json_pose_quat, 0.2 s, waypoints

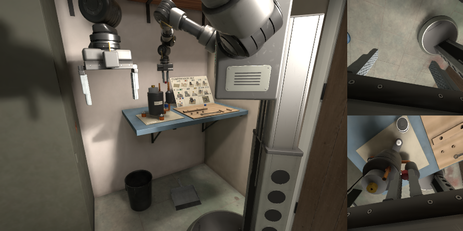R 471 -475 264, -1 0 -100, -92 -39 1, 15. L 401 300 283, 0 0 -100, -73 -69 0, 110. Base. Camera 145 687 356, 22 -93 -28, -97 -22 -3
{"right": {"position": [0.471, -0.475, 0.264], "rotation": [0.002, 0.833, -0.553, -0.002], "gripper": 0.015}, "left": {"position": [0.401, 0.300, 0.283], "rotation": [0.002, 0.918, -0.397, 0.001], "gripper": 0.110}, "base": [0.000, 0.000, 0.000]}

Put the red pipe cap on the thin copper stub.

{"right": {"position": [0.499, -0.463, 0.286], "rotation": [0.000, 0.833, -0.553, -0.002], "gripper": 0.010}, "left": {"position": [0.402, 0.300, 0.283]}}
